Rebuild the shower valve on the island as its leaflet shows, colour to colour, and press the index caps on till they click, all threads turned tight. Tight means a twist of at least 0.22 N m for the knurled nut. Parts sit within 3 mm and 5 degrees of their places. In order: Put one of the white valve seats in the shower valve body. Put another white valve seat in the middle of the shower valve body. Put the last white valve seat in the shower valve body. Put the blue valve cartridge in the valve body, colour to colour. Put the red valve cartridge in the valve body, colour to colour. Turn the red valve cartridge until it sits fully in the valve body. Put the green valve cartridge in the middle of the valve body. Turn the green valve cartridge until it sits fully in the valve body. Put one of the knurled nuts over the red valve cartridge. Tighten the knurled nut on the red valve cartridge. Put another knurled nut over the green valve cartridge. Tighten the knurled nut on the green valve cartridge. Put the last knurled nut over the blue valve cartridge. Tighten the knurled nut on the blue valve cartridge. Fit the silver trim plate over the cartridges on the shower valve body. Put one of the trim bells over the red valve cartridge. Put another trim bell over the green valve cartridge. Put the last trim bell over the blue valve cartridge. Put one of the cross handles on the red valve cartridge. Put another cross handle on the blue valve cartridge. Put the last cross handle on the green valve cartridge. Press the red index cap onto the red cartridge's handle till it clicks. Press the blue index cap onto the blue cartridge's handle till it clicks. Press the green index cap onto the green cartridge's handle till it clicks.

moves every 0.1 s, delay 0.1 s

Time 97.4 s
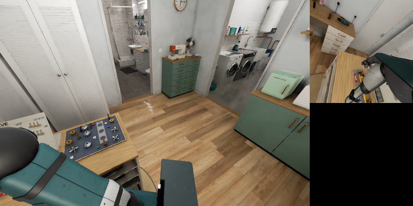C535 R322634281500600500401500511096t515488623i521606624m504606625e428551273 E417535

B525498451
B523498455
R497502499 B520498463
B516499471
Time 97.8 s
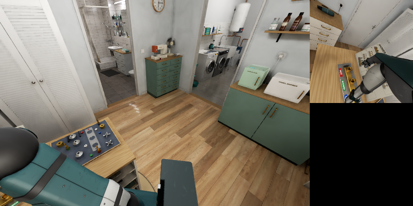C535 R322634281500600500401500511096t515488623i521606624m504606625e428551273 E417535

B512499478
B508499484
R498501499 B504499489
hold
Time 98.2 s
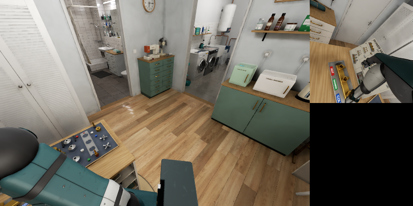C535 R322634280500600499401500511096t515488623i521606624m504606625e427550273 E417535

hold
hold
R498501501
hold
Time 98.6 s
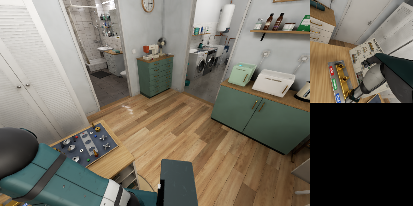C535 R322634280500600500401500511096t515488623i521606624m504606625e427550273 E417535

hold
hold
hold
R498502500500500500500 E503500
E520504
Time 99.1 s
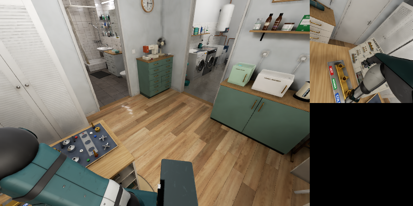C535 R322634281500600500401500511096t515488623i521606624m504606625e427550274 E417535

E549509
R498501501 E584515
E614520
E634524
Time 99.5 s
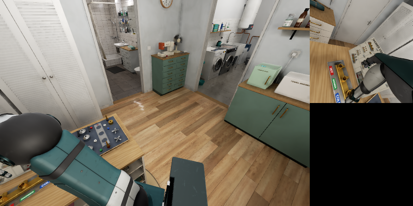C537 R340633321499600500406500533096t515488623i521606624m504606625e441549290 E430537

E642526
E637525
E619522
E589516
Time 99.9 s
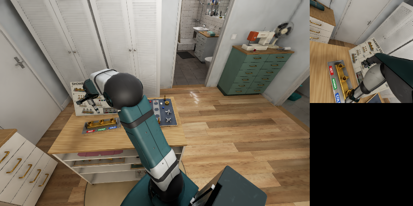C544 R435630401499600500446500584096t515488623i521606624m504606625e495546314 E468544

E553510
hold
hold
hold
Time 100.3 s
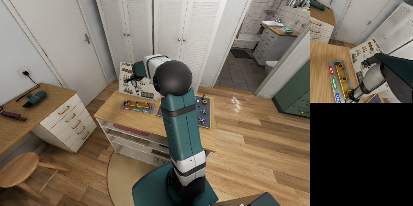C546 R468629410499600500462500593096t515488623i521606624m504606625e512545314 E478546

hold
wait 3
Ri499500500m500493500
Ri497500500m500467494
Ri495500500m501445473
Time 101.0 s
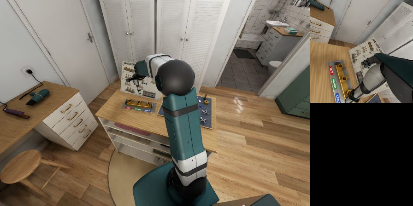C546 R468629410499600500463500593096t515488623i521606624m504602625e512545314 E479546

Ri495500500m502449457
Rm501472461
hold
Rm501497493
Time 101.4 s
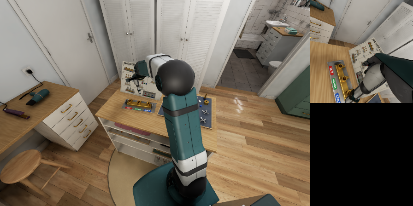C546 R468629410499600500463500593072t515488623i515605624m506544580e512545314 E479546

Rm500499494
Rm500500495
hold
hold
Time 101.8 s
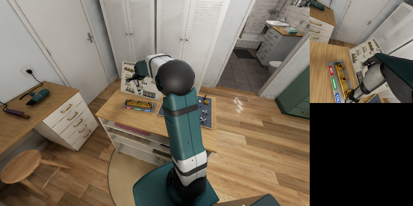C546 R468629410499600500463500593072t515488623i515605624m506544574e512545314 E479546

hold
R507503501500501500500t500502501i500496501
R515506501500503500500t500512502i500483499
R519508502501504500500t500512501i500483497
